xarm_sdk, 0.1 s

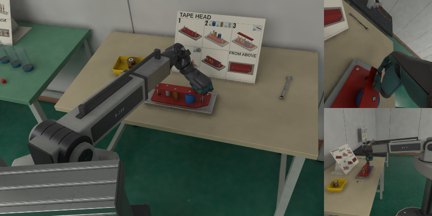R 530 -439 79, 0 0 -100, -47 -88 0, 0, tips 17 36 105, 19 56 103, 7 32 74, -8 28 67, -17 31 58. Base. Camera -508 -346 1058, 70 6 -71, -1 -100 -10
arm.set_servo_cartesian([530.3, -438.6, 78.6, 179.9, 0.2, -27.9])
arm.set_gripper_position(0)
arm.move_thumb(16.6, 35.9, 105.1)
arm.move_index(19.2, 56.5, 103.2)
arm.move_middle(6.9, 31.5, 73.9)
arm.move_ring(-7.9, 28.3, 66.6)
arm.move_little(-16.5, 30.6, 57.6)
base.move(0.0, 0.0, 0.0)

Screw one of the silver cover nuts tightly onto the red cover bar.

arm.set_servo_cartesian([530.6, -438.5, 76.9, 180.1, 0.7, -37.4])
arm.move_thumb(19.6, 51.9, 93.1)
arm.move_index(23.1, 41.9, 93.1)
arm.move_middle(6.9, 31.5, 70.9)
arm.move_ring(-8.0, 28.8, 64.5)
arm.move_little(-16.2, 30.8, 56.8)
